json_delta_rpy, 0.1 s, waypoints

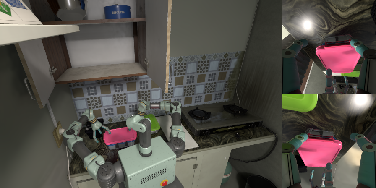R 509 -133 997, -5 34 -94, -85 48 22, 123, tips 0 -70 146, 60 35 147, -60 35 147. L 571 169 997, -18 -29 -94, 97 11 -22, 123, tips 0 70 147, 60 -35 147, -61 -35 147. Base. Camera -496 231 1864, 83 -35 -43, -41 -91 -4

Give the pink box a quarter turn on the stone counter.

{"right": {"position": {"x": 26.9, "y": 11.4, "z": -2.5}, "rotation": {"roll": -7.4, "pitch": -3.4, "yaw": -9.8}, "grip": 0.86, "thumb": {"thumb_x": 0.0, "thumb_y": 0.2, "thumb_z": 0.1}, "index": {"index_x": 0.4, "index_y": 0.1, "index_z": -0.1}, "middle": {"middle_x": -0.7, "middle_y": 0.0, "middle_z": -0.1}}, "left": {"position": {"x": 20.4, "y": -21.8, "z": -2.6}, "rotation": {"roll": 5.2, "pitch": -6.2, "yaw": 10.1}, "thumb": {"thumb_x": 0.0, "thumb_y": 0.2, "thumb_z": -0.1}, "index": {"index_x": 0.4, "index_y": -0.1, "index_z": -0.1}, "middle": {"middle_x": -0.2, "middle_y": 0.4, "middle_z": -0.1}}, "base": {"forward": -0.1, "left": 0.3, "turn_left": 0.0}}
